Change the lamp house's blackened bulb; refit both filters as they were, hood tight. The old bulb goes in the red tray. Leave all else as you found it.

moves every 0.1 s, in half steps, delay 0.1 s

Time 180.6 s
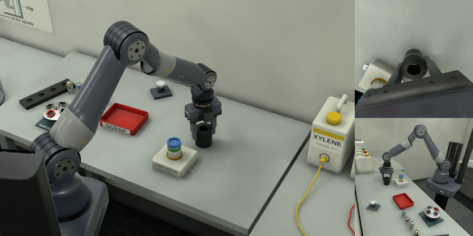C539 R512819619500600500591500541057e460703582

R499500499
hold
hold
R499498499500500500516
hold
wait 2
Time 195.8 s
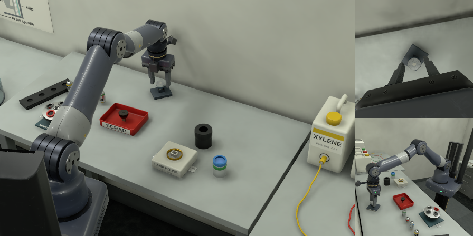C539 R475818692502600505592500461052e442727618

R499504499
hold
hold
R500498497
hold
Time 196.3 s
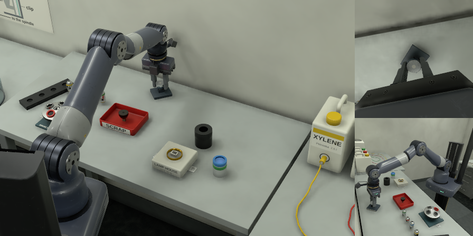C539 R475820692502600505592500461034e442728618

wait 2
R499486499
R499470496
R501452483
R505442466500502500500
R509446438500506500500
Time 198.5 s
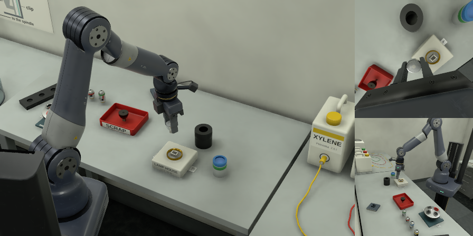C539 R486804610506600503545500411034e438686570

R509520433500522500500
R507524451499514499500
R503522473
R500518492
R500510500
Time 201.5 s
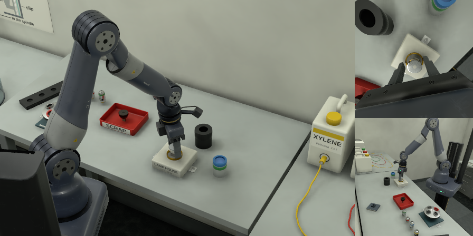C539 R488814597506600501531500405052e444687567

R503472497500500500508
R515448492
R532440485501498501500
R559452476501490501500
R581472468499478501500
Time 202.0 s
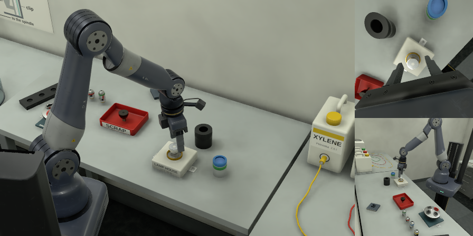C539 R492805595506600502532500405060e439684563

R590486462497464503500
R588498464497454503500
R581508468497450503500
R569514473497450503500
R551522479496450501500
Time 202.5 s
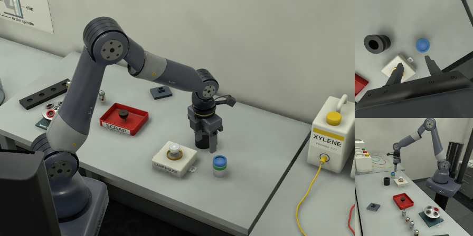C539 R514802586502600502562501421060e452690561

R532524485497456500500
R516520494497466500500
R504514499499480501500
R500506500500492500500
hold
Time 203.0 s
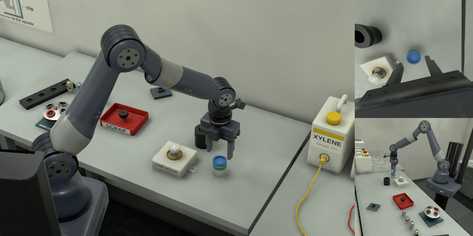C539 R523807583499600500585501448060e460695561

hold
R497500500
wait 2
R500510500
R500524500
R499542501
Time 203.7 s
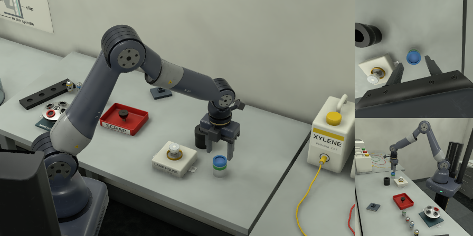C539 R523808583500600500585500448060e461695561

R499552501499500499500
R500550500
R500540500
R499526499
R499516499500500500472
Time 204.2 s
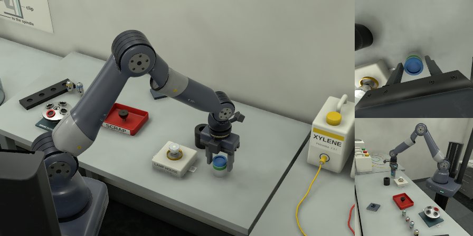C539 R523820583500600500585500448060e467701564

hold
hold
hold
hold
hold
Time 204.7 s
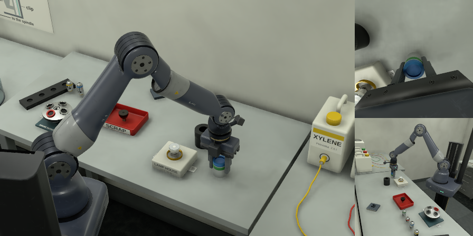C539 R523823583500600500585500448043e468702564

R499486501
R496472501
R481452506
R465438512
R442436520
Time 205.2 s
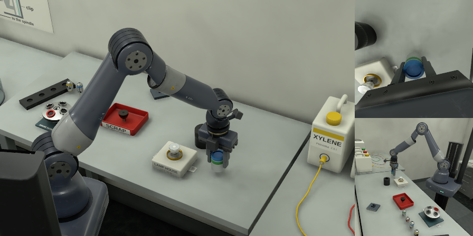C539 R520815584500600500585500448043e464699563

R426444526
R415454531
R413464532
R418474531
R423484528501498501500
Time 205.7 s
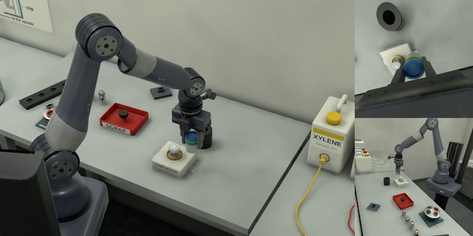C539 R500802592501600499585499448043e446687562

R439496522
R455506516
R475512509
R491514502
hold
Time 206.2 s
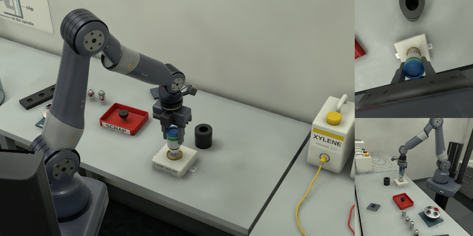C539 R487803596500600500586500449043e438684563

R500502500
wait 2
R500502500
R500506500
R500510500
R500510500
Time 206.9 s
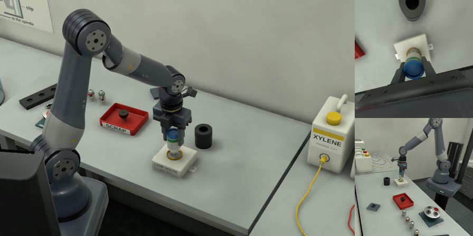C539 R487805596500600500586500449043e439684564

R499510499
R499510499
R500510500
R500510500
R499510499
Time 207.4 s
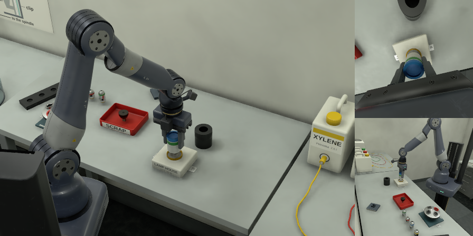C539 R488808596500600500586500449043e441685565

R499510499
R500510500
R500510500
R499510499
R499510499
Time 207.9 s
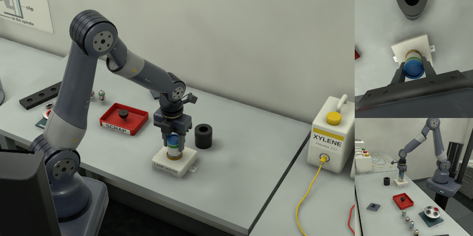C539 R488811596500600500586500449043e443686566

R500510500
R500510500
R500508500
R500508500
R500508500
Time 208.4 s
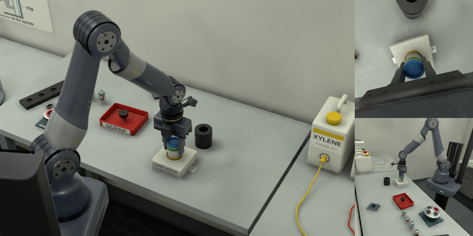C539 R487814596500600500586500449043e444688567

hold
R500498500
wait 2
R499500499
hold
R500500500500500500517
hold
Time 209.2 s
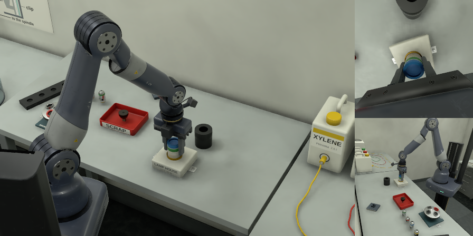C539 R487814596500600500586500449043e445688568

hold
hold
R499498499
hold
R499492499
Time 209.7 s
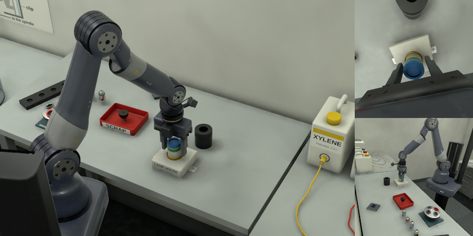C539 R488814596500600500586500449060e445688568

R500482500
R500460500500500500517
R500434500
R514428512500492500500
R539444538500480500500
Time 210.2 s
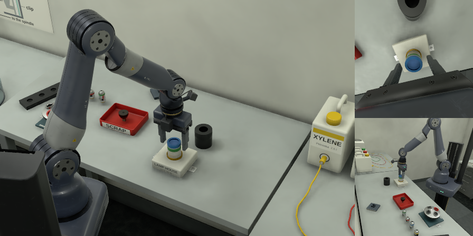C539 R488805596500600500586500449074e440685564

R561466559500460500500
R570488569500438500500
R570504566500424500500
R562516560500420500500
R548524548500420500500
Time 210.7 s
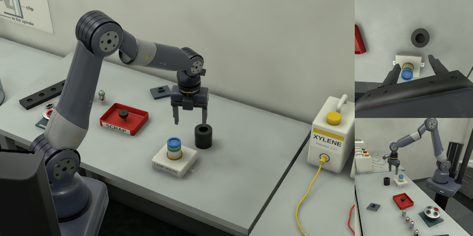C539 R503798611500600500600500491077e447690571

R535530533500418497500
R522530518500430497500
R507522507501450499500
R501512501500470500500
hold
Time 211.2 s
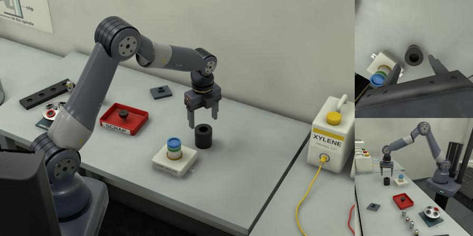C539 R512805619500600500584500554077e455698578

R499500499
hold
hold
hold
R499510499
R500522497
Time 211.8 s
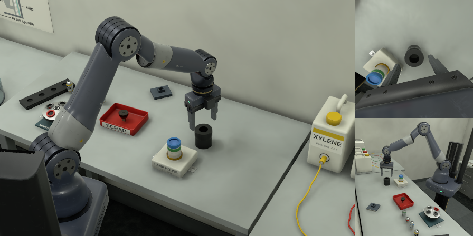C539 R511806619500600500581500558077e456698578

R500538497
R499548499501500499500
R500546500
R500536500
R499524499
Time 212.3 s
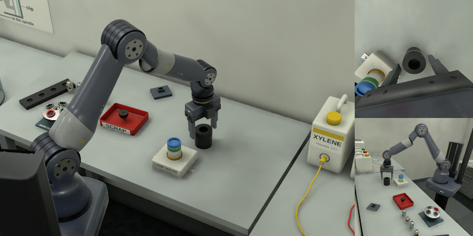C539 R512816619500600500581500558077e459702581

R499514499500500500471
hold
R500500500
hold
hold
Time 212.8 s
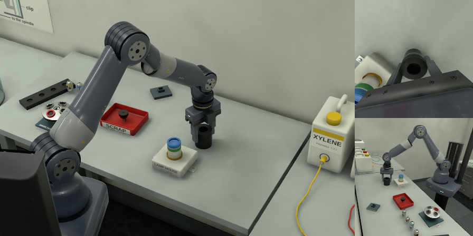C539 R512820619500600500581500558058e461704582

hold
R499488499
R497476497
R495456494500488500500
R486438488500472500500
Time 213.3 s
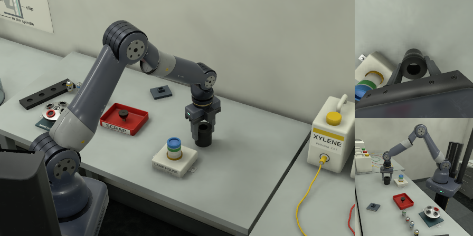C539 R511816619500600500581500559057e460703581

R474428477500448500500
R464428465500428500500
R454436455500420500500
R447444450499418499500
R443452446497418500500
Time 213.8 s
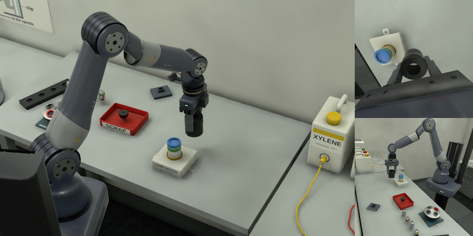C539 R503799610500600501535499594057e448691572

R443462446499422501500
R445480447499438501500
R453500454500460500500
R469520471500480500500
R485538486
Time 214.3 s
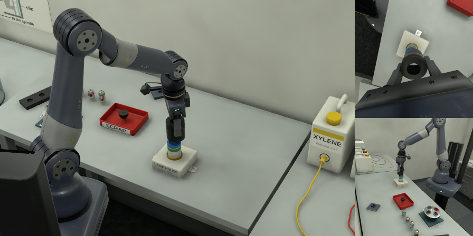C539 R489793597500600501480499598057e434682560

R496548496
R500546500
R500542500
R500538500
R500528500
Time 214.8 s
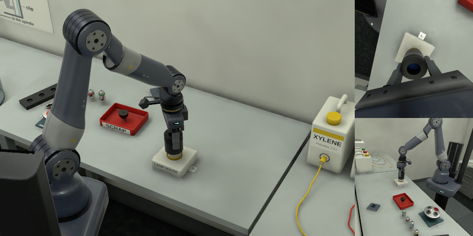C539 R488805596500600500479500598057e439684563

R500516500
R500506500
hold
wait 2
R500502500
R500506500
